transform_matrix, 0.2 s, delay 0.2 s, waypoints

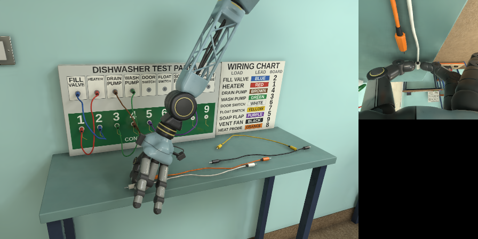R 672 300 7, 12 50 -86, -94 34 7, 10, tips 0 -19 157, 30 125 157, 0 14 160, -30 124 157. Camera 117 626 450, 70 -62 -34, -66 -75 3
matrix: -0.326 -0.938 0.120 0.672 -0.797 0.341 0.499 0.300 -0.509 0.067 -0.858 0.007; gripper: 0.010; thumb: 0.000 -0.019 0.157; index: 0.030 0.125 0.157; middle: 0.000 0.014 0.160; ring: -0.030 0.124 0.157

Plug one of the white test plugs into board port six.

matrix: -0.332 -0.936 0.112 0.669 -0.800 0.343 0.493 0.301 -0.500 0.074 -0.863 0.003; gripper: 0.000; thumb: 0.000 -0.015 0.156; index: 0.030 0.124 0.158; middle: 0.000 0.005 0.156; ring: -0.030 0.122 0.160
